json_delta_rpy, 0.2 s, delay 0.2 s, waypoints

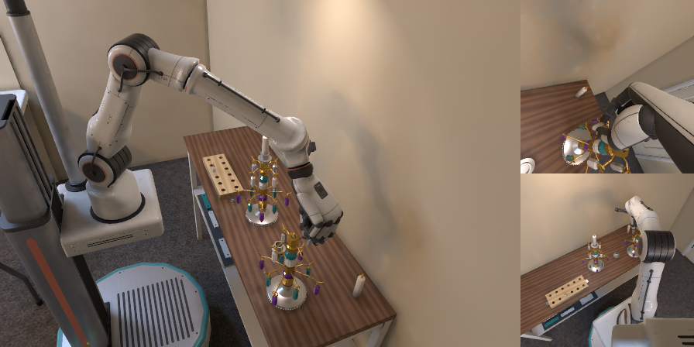R 555 -392 227, -18 0 -98, 51 -86 -10, 0, tips 29 51 176, 30 83 178, 7 57 91, -14 54 84, -30 53 77. Base. Camera 170 -952 945, 30 74 -60, 93 -36 3

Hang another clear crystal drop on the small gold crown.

{"arm": {"position": {"x": -7.0, "y": -1.6, "z": -6.0}, "rotation": {"roll": 0.1, "pitch": 0.0, "yaw": -0.1}, "thumb": {"thumb_x": 0.1, "thumb_y": 4.1, "thumb_z": -1.2}, "index": {"index_x": -0.3, "index_y": -3.3, "index_z": -0.2}, "middle": {"middle_x": 0.0, "middle_y": 0.0, "middle_z": 0.1}, "ring": {"ring_x": -0.2, "ring_y": 0.0, "ring_z": -0.7}, "little": {"little_x": 0.7, "little_y": -0.1, "little_z": 0.4}}, "base": {"forward": 0.3, "left": -0.2, "turn_left": 0.0}}
